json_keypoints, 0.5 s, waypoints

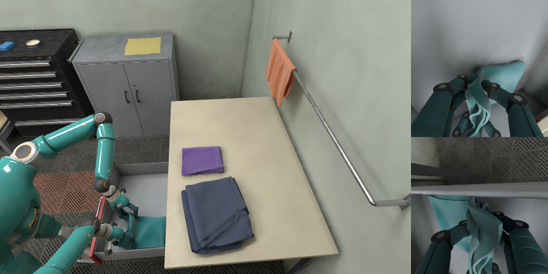R 541 37 705, 39 12 -91, -89 -19 -41, 4, tips 0 -11 145, 12 12 145, -12 9 148. L 519 146 706, 46 -19 -87, 89 20 42, 5, tips 0 11 145, 12 -10 147, -12 -11 148. Base. Camera 934 -275 1802, -9 67 -74, 99 13 0
{"right": {"points": [494.4, 22.5, 814.2, 552.3, 39.6, 709.8, 530.6, 34.9, 699.8], "thumb": [0.0, -11.1, 145.2], "index": [11.5, 11.7, 144.8], "middle": [-11.5, 9.0, 147.8]}, "left": {"points": [464.2, 169.7, 810.4, 529.9, 148.9, 711.4, 508.1, 144.1, 701.0], "thumb": [0.0, 11.3, 145.4], "index": [11.5, -10.4, 146.6], "middle": [-11.5, -10.5, 147.7]}, "base": [0.0, 0.0, 0.000]}

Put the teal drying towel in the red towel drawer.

{"right": {"points": [483.5, 20.7, 804.5, 535.1, 36.4, 696.9, 516.9, 32.5, 689.4], "thumb": [0.0, 12.2, 132.6], "index": [11.5, 0.2, 139.8], "middle": [-11.5, -13.2, 137.6]}, "left": {"points": [453.1, 167.7, 800.7, 512.1, 145.5, 698.2, 494.1, 141.6, 690.6], "thumb": [0.0, -13.0, 132.4], "index": [11.5, 7.8, 138.4], "middle": [-11.5, 10.2, 137.6]}, "base": [0.0, -0.2, 0.000]}
